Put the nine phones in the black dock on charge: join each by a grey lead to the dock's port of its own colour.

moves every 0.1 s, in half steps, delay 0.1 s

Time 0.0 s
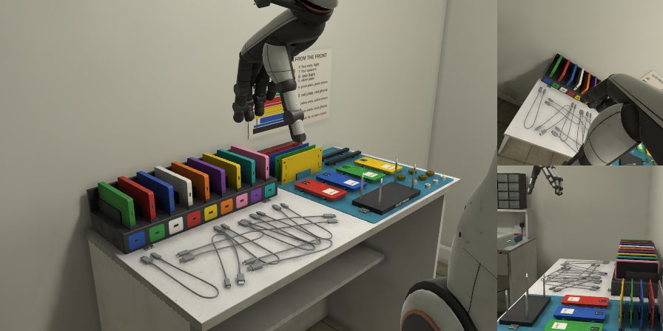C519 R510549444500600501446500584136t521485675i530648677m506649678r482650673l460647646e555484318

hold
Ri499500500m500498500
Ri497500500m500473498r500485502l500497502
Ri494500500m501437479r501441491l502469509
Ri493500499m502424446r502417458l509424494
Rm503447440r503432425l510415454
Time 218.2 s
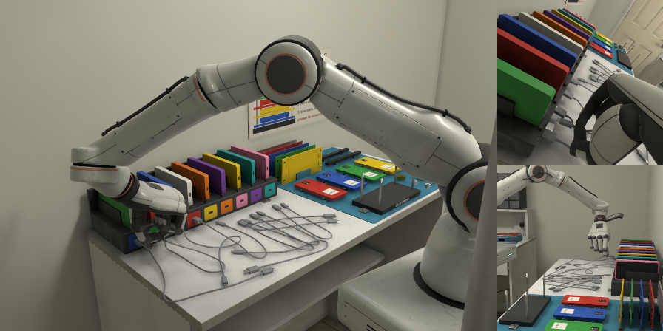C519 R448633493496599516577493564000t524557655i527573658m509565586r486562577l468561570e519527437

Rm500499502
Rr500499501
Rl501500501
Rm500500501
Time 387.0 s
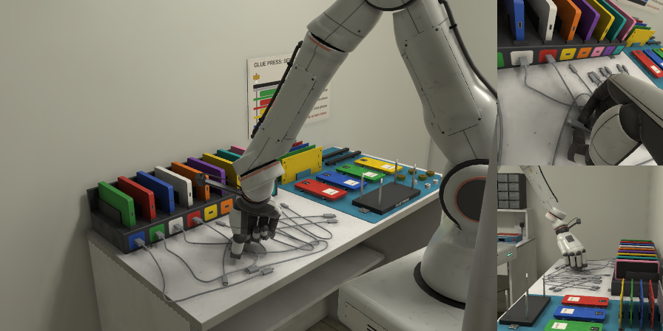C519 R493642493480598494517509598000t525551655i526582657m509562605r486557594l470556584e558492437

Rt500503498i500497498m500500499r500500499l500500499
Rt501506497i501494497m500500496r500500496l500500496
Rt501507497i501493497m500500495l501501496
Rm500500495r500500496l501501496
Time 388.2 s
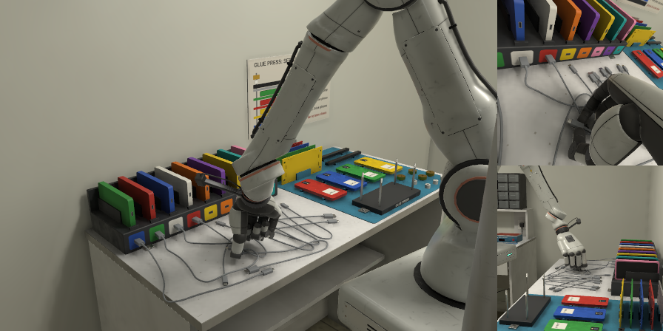C519 R493643493480598494516509598000t525552654i526580656m509562592r486558582l469558574e558492437

R500480498494504504500m500501498
R498472498486510505500m500501499r499502498
R492466497479516508500
R482464495475518512500
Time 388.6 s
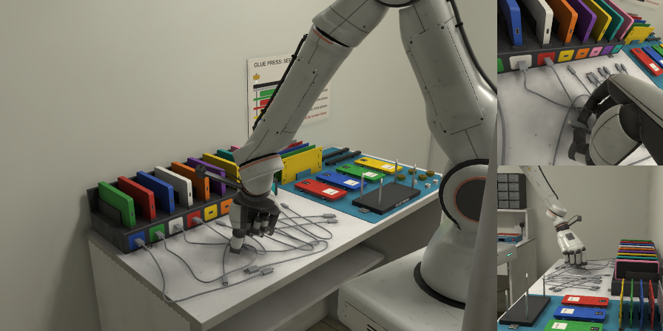C519 R493639492478597490520514597000t524552654i526580656m509564589r486560580l469559572e561491437

R475462490473518514500
R469462487471516514500
R465464487471516516500
R461468487472516518500
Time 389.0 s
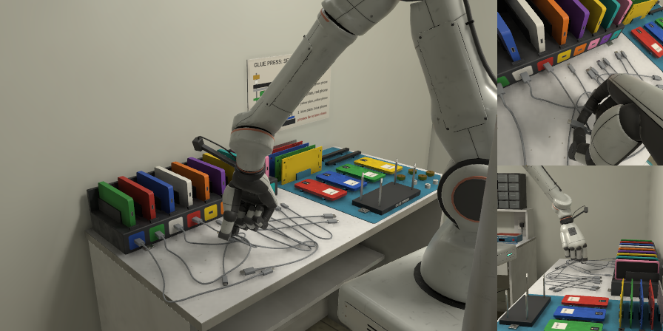C519 R487631490467591476531534589000t524552654i526580656m509564589r485561579l469559572e566489436

R459470485472516518500
R457472483470516518500
R453474482470514518500
R453476484472514518500
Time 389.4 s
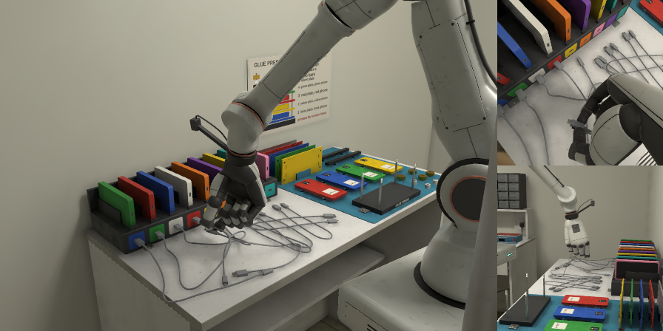C519 R477624486452580464536555575000t524552654i526580656m509564589r485561579l469559572e566489438

R455478486472516520500
R455480484472516520500
R455482484472516520500
R457484487472516520500
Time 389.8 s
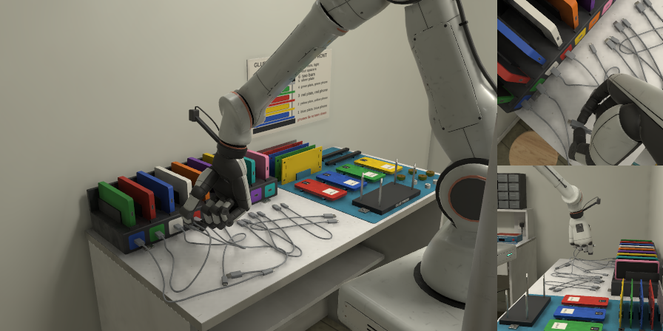C519 R466619482437565456535573558000t524552654i526580656m509564589r485561579l469559572e564490440

R459484487472516520500
R461486489474516520500
R463490491474518520500
R466492493474518520500
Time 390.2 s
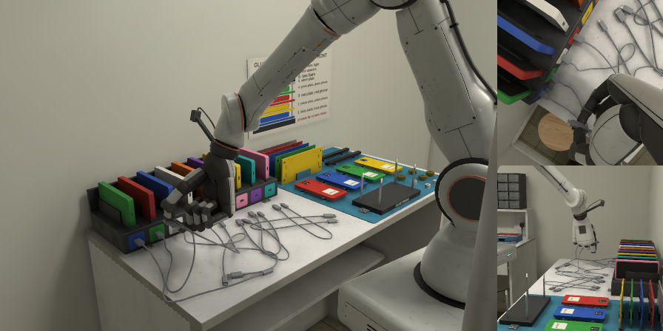C519 R455615479424546454530587538000t524552654i526580656m509564589r485561579l469559572e562492444

R472494494474518520500
R478496498474518520500
R486500501479518516500
R492502503485514513500
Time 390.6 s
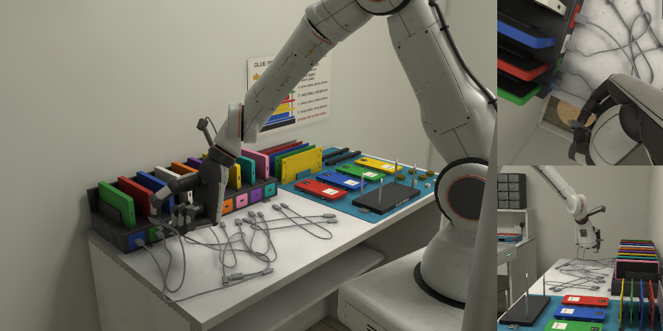C519 R448613478413526458521596518000t524552654i526580656m509564589r485561579l469559572e559495447

R498500502491508507500
R502500500496504504500
hold
R502498498
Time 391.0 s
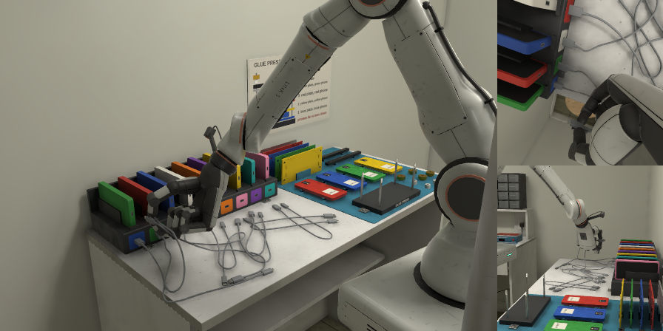C519 R446613479409518463516598509000t524552654i526580656m509564589r485561579l469559572e558496449

hold
hold
hold
hold
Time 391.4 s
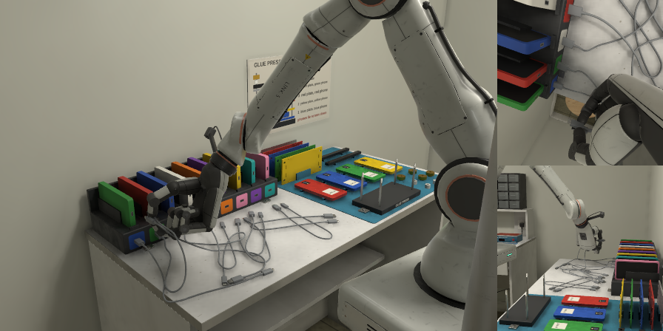C519 R446613479409518463516598509000t524552654i526580656m509564589r485561579l469559572e558496449

hold
R489500515496496500500
R475504532494494500500
R466512545494492500500
R464516545492490499500
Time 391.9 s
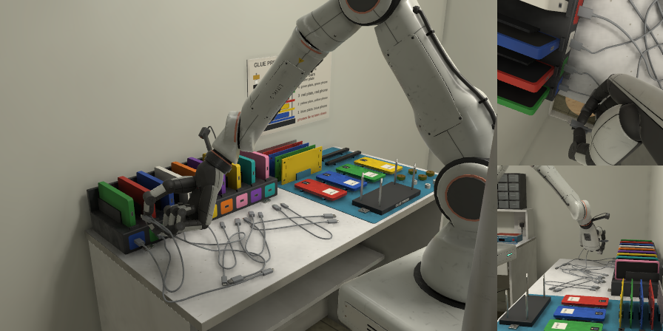C519 R442614483410517460516599506000t524552654i526580656m509564589r485561579l469559572e555498452

R467522541492490501500
R473522534492492501500
R484518523
R491510513
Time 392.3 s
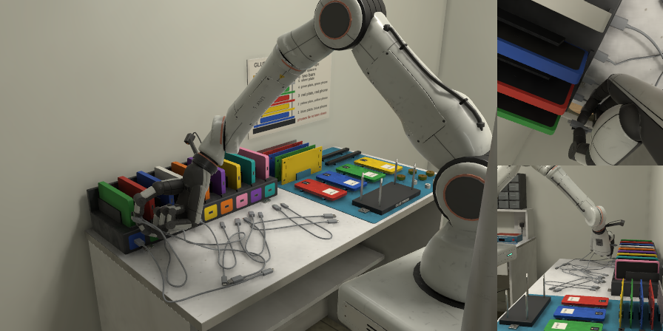C519 R435618491413515452516599501000t524552654i526580656m509564589r485561579l469559572e547509462

R498504506500500500500
hold
hold
hold
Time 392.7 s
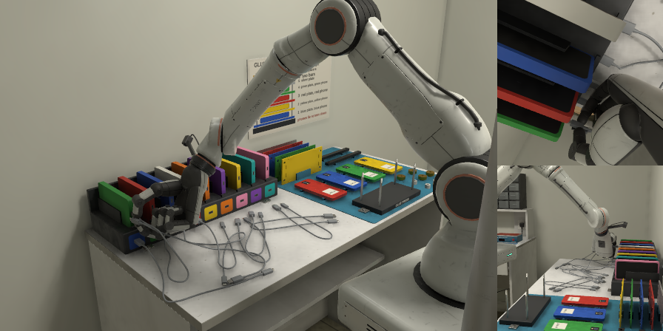C519 R434620493414515452516599501000t524552654i526580656m509564589r485561579l469559572e545512464

hold
R506498495
R511496489
R518496481
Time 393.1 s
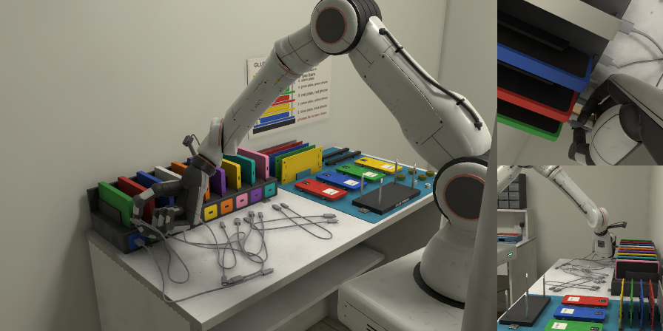C519 R435620492413515452516599501000t524552654i526580656m509564589r485561579l469559572e546511464

R522496476502500500500
R520494482508496497500
R513490489515490491500
R511490491521486486500
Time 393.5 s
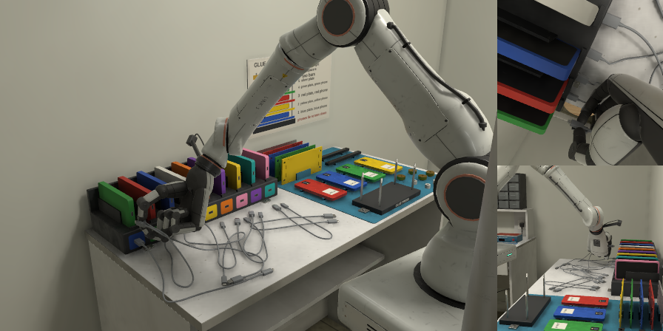C519 R438619488415518451518598506000t524552654i526580656m509564589r485561579l469559572e548508461

R513494491523484484500
R515494493525484486500
R515496493527484486500
R515498491527486486500
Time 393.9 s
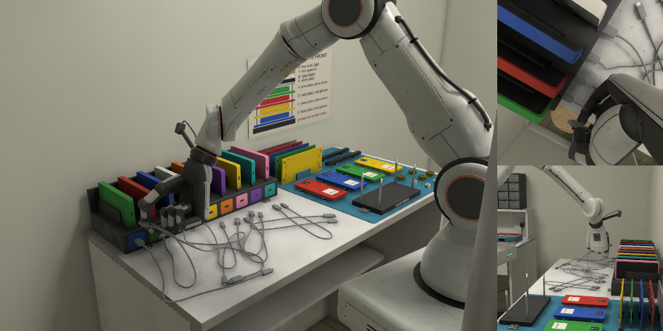C519 R441619486423536447526593525000t524552654i526580656m509564589r485561579l469559572e549504456

R517500493527486484500
R519506493527486484500
R519510493527486484500
R521510492527484486500
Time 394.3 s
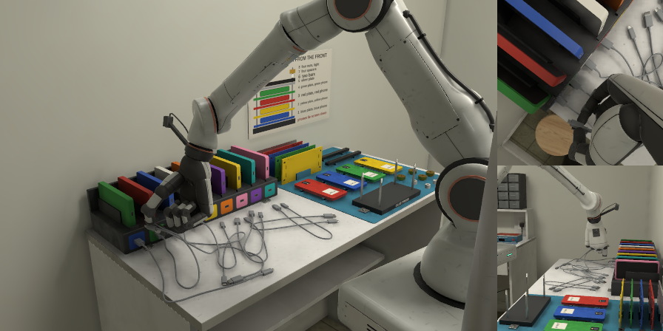C519 R445621485434555448532583547000t524552654i526580656m509564589r485561579l469559572e550501451

R520506496527484486500
R522508496527486486500
R520510496529486486500
R522510496529484486500
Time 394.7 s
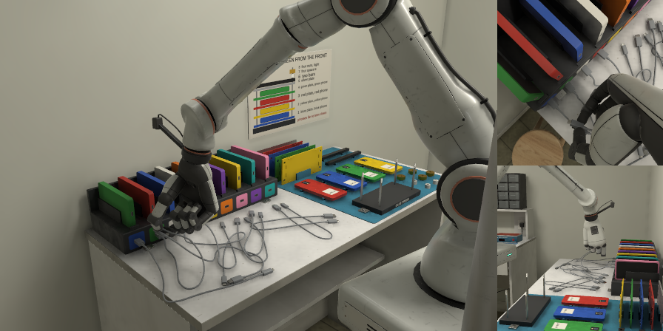C519 R450624484446570454533568565000t524552654i526580656m509564589r485561579l469559572e550499446

R522512496527484488500
R522512498527486488500
R522512498529486488500
R522514500529484488500
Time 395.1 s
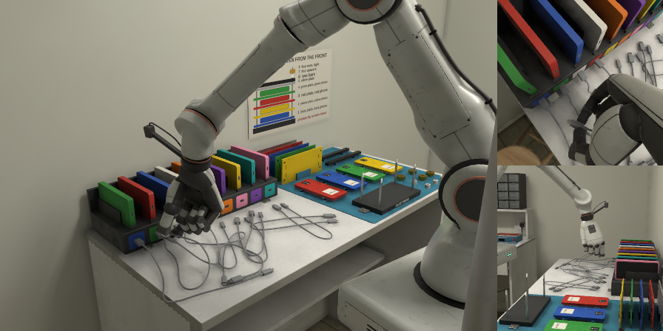C519 R455628485458583464530550581000t524552654i526580656m509564589r485561579l469559572e551497442

R522516500529486488500
R520518502529484490500
R518518501529484490500
R518516499529484490500
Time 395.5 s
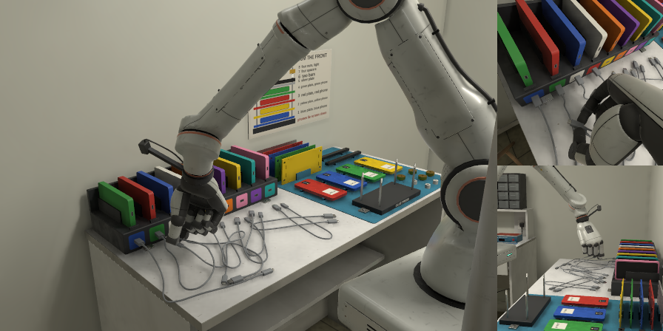C519 R459632486468592478522529593000t524552654i526580656m509564589r485561579l469559572e550496438

R514514499529484492500
R516514499529484492500
R516514499529484492500
R516510501531484494500
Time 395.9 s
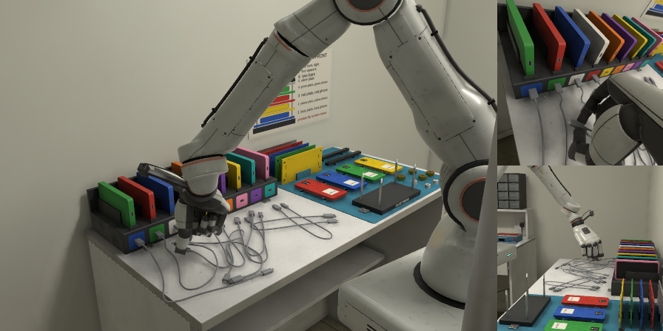C519 R463636487476597495511508599000t524552654i526580656m509564589r485561579l469559572e548497435

R514510503528484496500
R512510503524488498500
R508512503518490499500
R510514501510494499500
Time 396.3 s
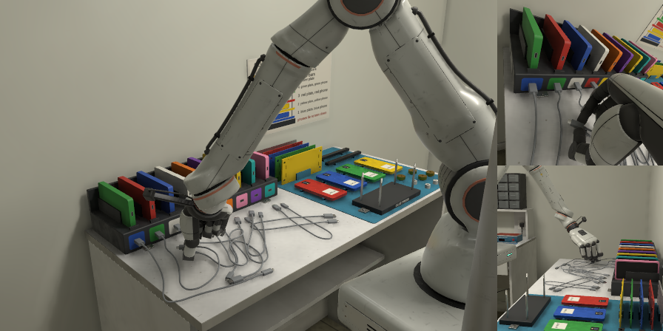C519 R465638488478597511500489599000t524552654i526580656m509564589r485561579l469559572e545498433

R514516501
R514514501
R508510501
R504504500
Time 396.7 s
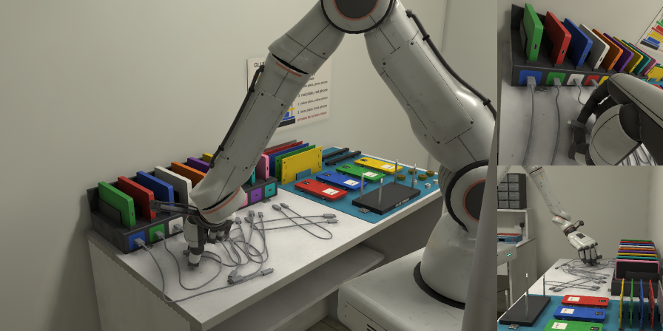C519 R467642488479597513498486599000t524552654i526580656m509564589r485561579l469559572e543500433

hold
hold
hold
R502500500t501507497i501493497
R502502500t501506497i501494497
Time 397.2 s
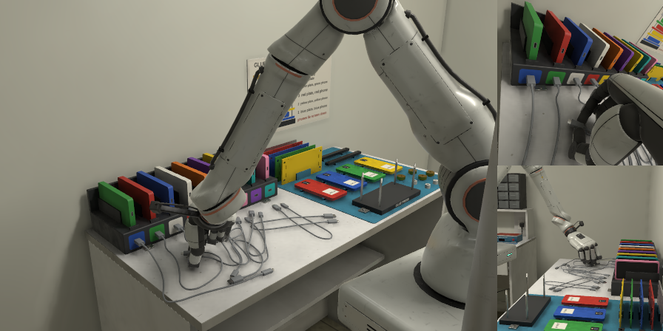C519 R467642489479597513498486599000t524552654i526580656m509564589r485561579l469559572e543500433

Rt500505498i500495498
Ri500496498
R502498498t500505498
R502494498t501504498m500500501r500500501l501500501
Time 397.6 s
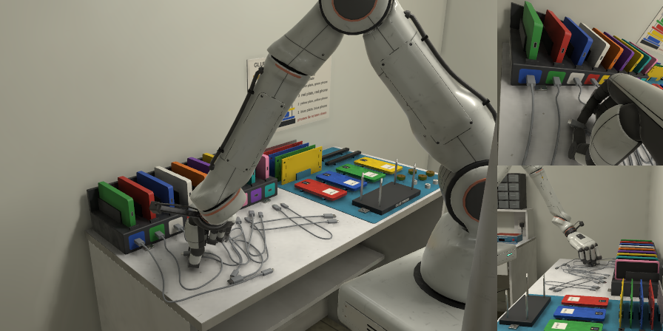C519 R467642489479597513498486599000t524552655i526580656m509564589r485561579l469559572e542500433

R502490500m500500502
R502486500i501496499m500499502r500500501l501499502
R502484500t500504499m500499502r500500501
R502486500r500500501
